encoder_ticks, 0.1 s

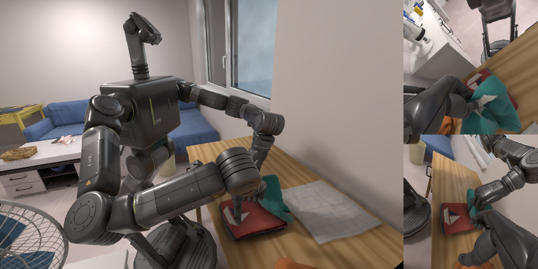R joints 49 44 -37 92 91 -89 -54, 458 -213 966, 0 0 -100, 3 100 0, 73, tips 15 3 124, 21 90 125, 4 91 125, -13 91 122, -27 91 108. L joints 76 2 -76 66 87 -93 -80, 464 -45 940, 27 22 -94, 74 57 35, 0, tips 19 -39 124, 21 -55 127, 3 -50 125, -13 -47 121, -27 -49 109. Torso joints 338. Base. Camera 540 -607 1362, -40 83 -39, 91 41 -7
2608,2547,1629,3095,3088,1037,1436,73,15,3,124,21,90,125,4,91,125,-13,91,122,-27,91,108,2911,2075,1180,2798,3043,992,1135,0,19,-39,124,21,-55,127,3,-50,125,-13,-47,121,-27,-49,109,338,0,0,2048

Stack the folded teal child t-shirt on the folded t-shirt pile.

2608,2547,1629,3095,3088,1038,1436,73,15,3,124,21,91,125,4,91,125,-13,91,122,-27,92,108,2895,2071,1168,2829,3023,1009,1166,0,19,-70,109,19,-32,117,5,-42,121,-13,-48,121,-27,-49,109,338,0,0,2048
